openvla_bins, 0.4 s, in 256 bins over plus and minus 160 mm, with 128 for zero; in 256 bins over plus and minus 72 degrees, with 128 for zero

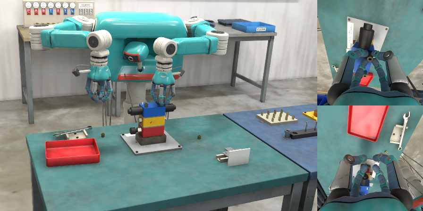R -220 -28 1521, -6 94 34, 22 -32 92, 23, tips 0 -18 123, 18 0 123, 0 18 123, -18 0 123. L 14 -15 1606, -4 94 34, 99 10 -14, 15, tips 0 14 124, 15 0 123, 0 -15 123, -14 0 123. Base. Camera 707, 5 -94 -34

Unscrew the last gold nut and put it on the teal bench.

128 128 128 128 128 128 46 128 128 128 128 128 128 128 128 128 128 128 128 128 128 128 124 214 158 44 128 129 129 128 128 129 128 128 128 127 128 129 128 128 128
